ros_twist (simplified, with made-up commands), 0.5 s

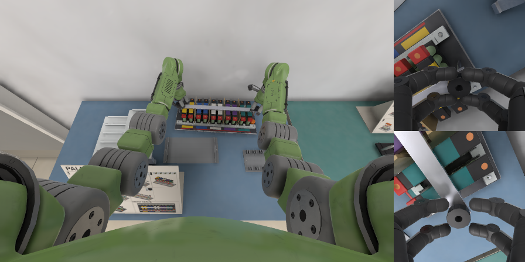R 616 -332 101, -1 0 -100, 84 -55 -1, 23, tips 19 -19 131, 18 20 130, -18 20 130, -18 -19 131. L 644 101 103, -1 0 -100, 60 80 -1, 4, tips 19 10 129, 18 -10 130, -18 -10 130, -18 9 131. Base. Head 0 62. Camera 100 -2 819, 47 0 -88, 0 -100 0

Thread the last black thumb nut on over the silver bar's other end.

right_twist: {linear: {x: 0.000, y: 0.000, z: 0.000}, angular: {x: 0.00, y: 0.00, z: 0.00}}
right_gripper: {position: 0.023}
right_thumb: {thumb_x: 0.000, thumb_y: 0.000, thumb_z: 0.000}
right_index: {index_x: 0.000, index_y: 0.000, index_z: 0.000}
right_middle: {middle_x: 0.000, middle_y: 0.000, middle_z: 0.000}
right_ring: {ring_x: 0.000, ring_y: 0.000, ring_z: 0.000}
left_twist: {linear: {x: 0.000, y: 0.000, z: 0.000}, angular: {x: 0.00, y: -0.01, z: -1.96}}
left_gripper: {position: 0.000}
left_thumb: {thumb_x: 0.000, thumb_y: 0.000, thumb_z: 0.000}
left_index: {index_x: 0.000, index_y: 0.000, index_z: 0.000}
left_middle: {middle_x: 0.000, middle_y: 0.000, middle_z: 0.000}
left_ring: {ring_x: 0.000, ring_y: 0.000, ring_z: 0.000}
cmd_vel: {linear: {x: 0.000, y: 0.000}, angular: {z: 0.000}}
head: {pan: 0.00, tilt: 0.00}
